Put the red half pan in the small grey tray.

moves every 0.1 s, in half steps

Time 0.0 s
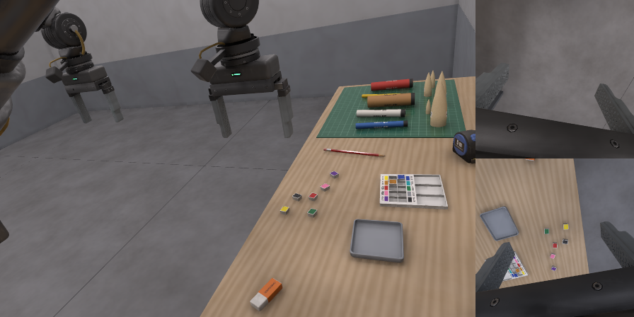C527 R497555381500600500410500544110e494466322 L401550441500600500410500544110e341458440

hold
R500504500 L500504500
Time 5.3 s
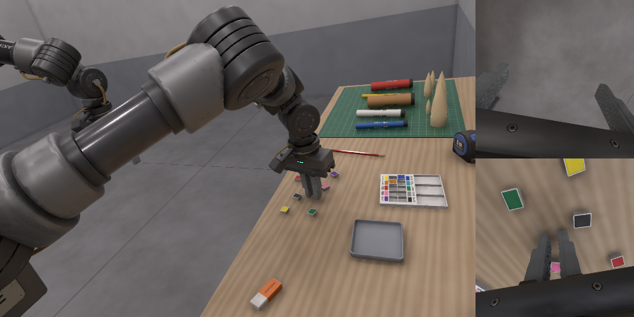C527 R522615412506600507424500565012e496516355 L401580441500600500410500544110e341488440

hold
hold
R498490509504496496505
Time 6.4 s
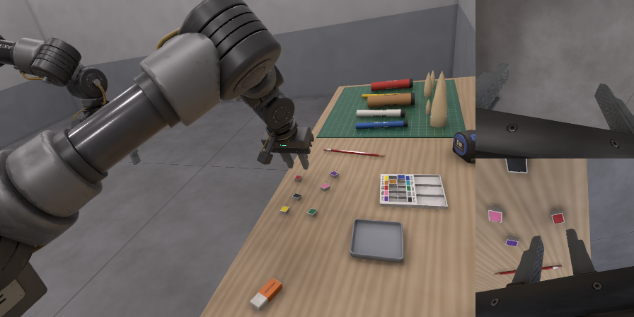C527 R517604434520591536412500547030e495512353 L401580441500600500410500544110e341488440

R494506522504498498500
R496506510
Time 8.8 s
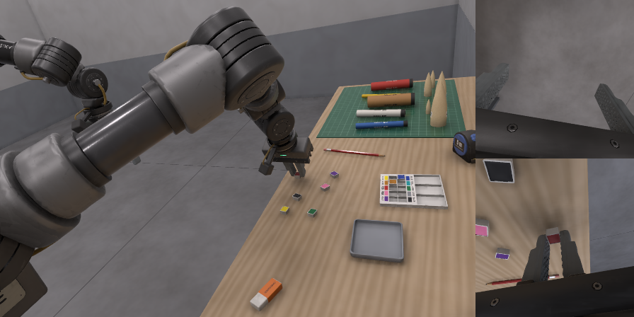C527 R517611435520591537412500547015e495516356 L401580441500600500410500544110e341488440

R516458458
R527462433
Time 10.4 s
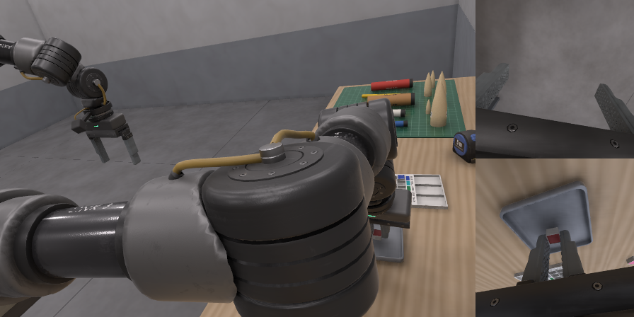C527 R544612369520591537412500547015e502533290 L401580441500600500410500544110e341488440

R500516497
R500508500
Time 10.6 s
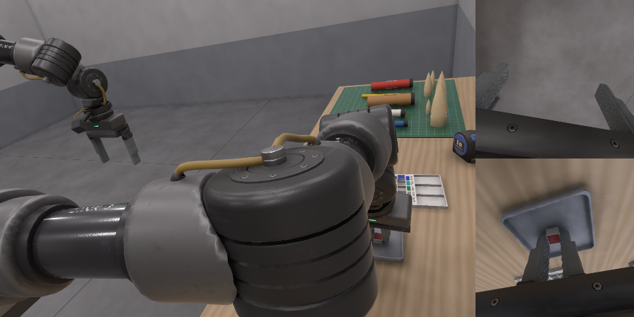C527 R544613369520591537412500547015e502534290 L401580441500600500410500544110e341488440

hold
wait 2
R500502500500500500517
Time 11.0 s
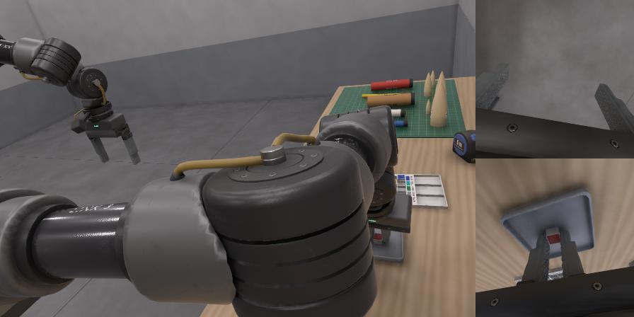C527 R544613369520591537412500547015e502534290 L401580441500600500410500544110e341488440

hold
hold
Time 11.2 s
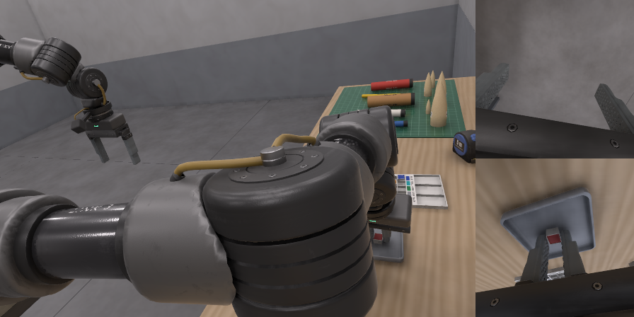C527 R544613368520591537412500547025e502534290 L401580441500600500410500544110e341488440

hold
R499498501
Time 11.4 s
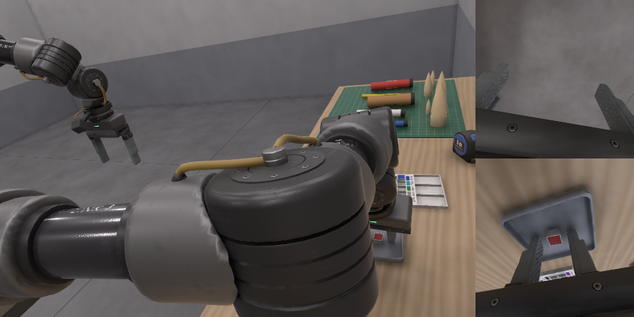C527 R544614368520591537412500547032e502534290 L401580441500600500410500544110e341488440

hold
R500490500
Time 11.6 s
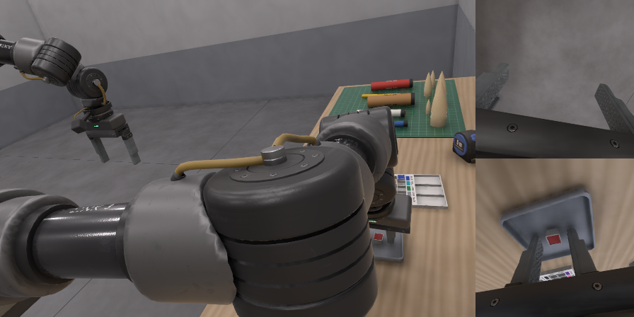C527 R544613369520591537412500547032e502534290 L401580441500600500410500544110e341488440

R500478500
R497458497
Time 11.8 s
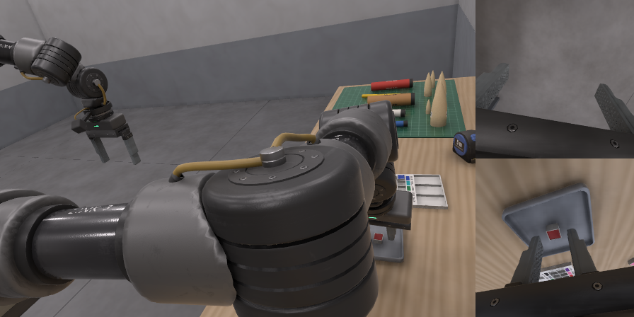C527 R544611369520591537412500547032e502534290 L401580441500600500410500544110e341488440

R494438492
R492424488
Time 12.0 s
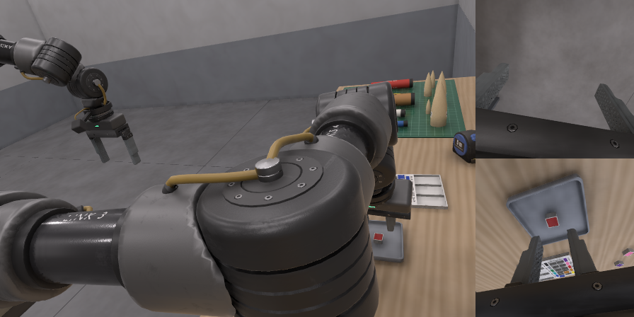C527 R544603367520590538412500547032e501534288 L401580441500600500410500544110e341488440

R489418482
R489430482
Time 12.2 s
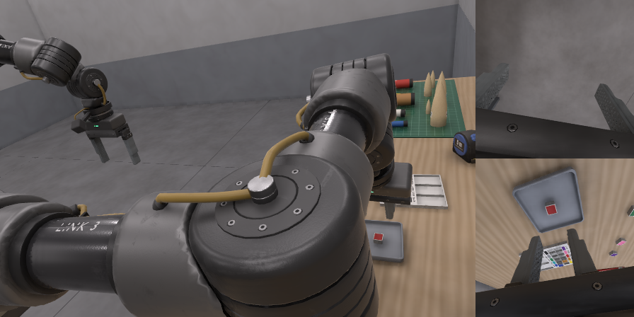C527 R543595366520590538412500547032e501535286 L401580441500600500410500544110e341488440

R492450485
R495470490
